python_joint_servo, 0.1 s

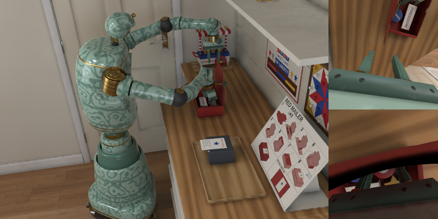R joints 81 11 -80 72 89 -99 91, 602 -39 32, 24 2 -97, -2 -100 -2, 52. L joints 115 21 -106 54 147 -104 -27, 638 178 212, 0 -14 -99, -100 0 0, 45. Torso joints 279. Base. Camera 288 -1695 1072, 1 85 -53, 99 -6 -8
right.servo_j([1.418, 0.196, -1.393, 1.250, 1.560, -1.720, 1.585])
right.gripper.move(0.052)
left.servo_j([2.008, 0.371, -1.852, 0.936, 2.563, -1.812, -0.472])
left.gripper.move(0.045)
torso.move(0.279)
base.move(0.000, 0.000, 0.000)

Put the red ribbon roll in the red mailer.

right.servo_j([1.398, 0.195, -1.396, 1.235, 1.534, -1.693, 1.564])
right.gripper.move(0.062)
left.servo_j([2.007, 0.370, -1.852, 0.935, 2.563, -1.812, -0.473])
